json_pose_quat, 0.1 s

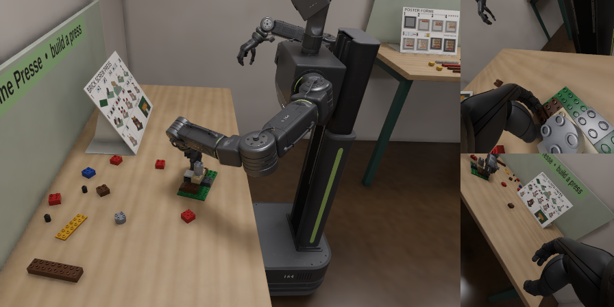R 201 -481 202, 0 0 -100, 95 32 0, 34, tips 13 16 105, 20 62 105, 6 63 105, -8 34 55, -18 32 50. L 438 173 34, -3 12 -99, 30 95 11, 26, tips 14 -20 104, 19 -58 106, 5 -58 105, -9 -36 47, -18 -35 43. Base. Camera 427 1118 737, -10 -82 -56, -100 6 8
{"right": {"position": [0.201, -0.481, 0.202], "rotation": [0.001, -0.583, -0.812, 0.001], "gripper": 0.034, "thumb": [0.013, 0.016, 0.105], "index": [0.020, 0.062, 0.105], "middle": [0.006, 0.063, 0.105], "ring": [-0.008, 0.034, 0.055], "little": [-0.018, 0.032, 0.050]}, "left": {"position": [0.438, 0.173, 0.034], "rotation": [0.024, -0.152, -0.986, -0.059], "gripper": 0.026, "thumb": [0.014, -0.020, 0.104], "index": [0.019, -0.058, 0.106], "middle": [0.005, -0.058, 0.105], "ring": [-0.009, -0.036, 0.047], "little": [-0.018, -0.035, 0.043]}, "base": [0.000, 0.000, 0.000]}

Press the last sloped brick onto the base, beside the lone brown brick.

{"right": {"position": [0.200, -0.480, 0.202], "rotation": [0.000, -0.583, -0.812, 0.000], "gripper": 0.035, "thumb": [0.012, 0.016, 0.105], "index": [0.020, 0.063, 0.105], "little": [-0.018, 0.033, 0.049]}, "left": {"position": [0.438, 0.172, 0.029], "gripper": 0.011, "thumb": [0.016, -0.053, 0.090], "index": [0.018, -0.039, 0.099], "middle": [0.004, -0.042, 0.098], "ring": [-0.009, -0.035, 0.047], "little": [-0.018, -0.034, 0.044]}, "base": [0.000, 0.000, 0.001]}
